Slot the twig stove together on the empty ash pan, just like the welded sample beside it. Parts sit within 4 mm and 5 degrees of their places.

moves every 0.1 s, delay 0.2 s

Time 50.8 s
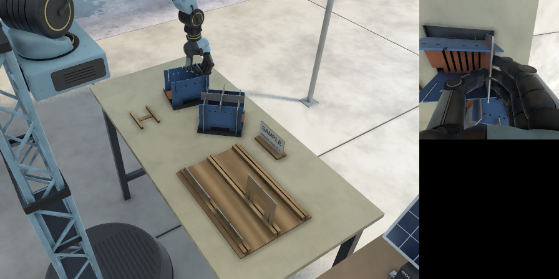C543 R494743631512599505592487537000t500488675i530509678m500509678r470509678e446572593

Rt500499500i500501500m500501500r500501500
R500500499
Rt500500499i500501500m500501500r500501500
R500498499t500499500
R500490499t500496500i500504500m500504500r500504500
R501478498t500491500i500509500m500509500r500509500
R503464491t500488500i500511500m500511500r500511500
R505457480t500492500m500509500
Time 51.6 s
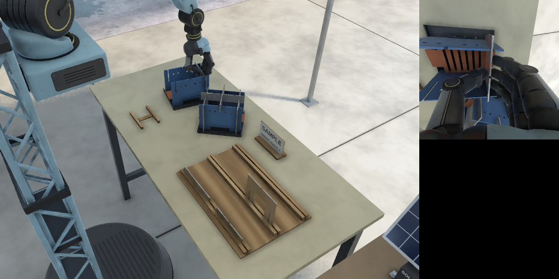C543 R494742630512599505592487537003t500485675i530512678m500512678r470511678e445570593

R511461463
R516471448500499501500
R518481440
R519486438499498501500
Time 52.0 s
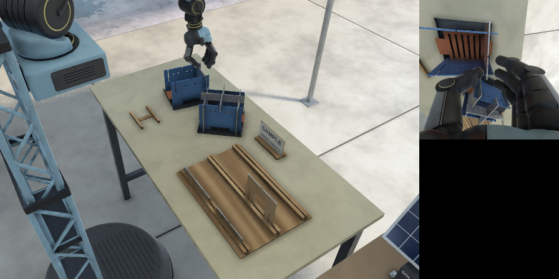C543 R496726622513599505592486537023t500475675i530522678m500522678r470522678e447554586

R518490437499498501500
R518493437499498501500
R519495436499498501500
R519496436
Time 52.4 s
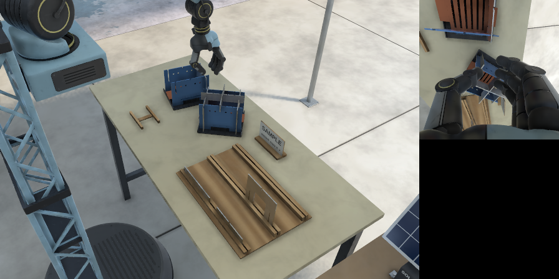C543 R504719596512599505591487540025t500475675i530523678m500523678r470522678e462542570

R518497437500498501500
R519498437500498501500
R519499436499498501500
R519499436499498501500
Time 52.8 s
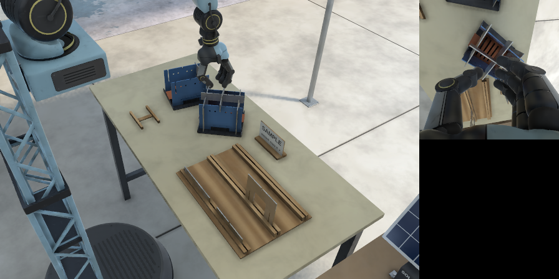C543 R512718569511599505590488543025t500475675i530523678m500523678r470522678e478537550

R518499437500498501500
R519499437500498501500
R519500436
R519501437499498501500
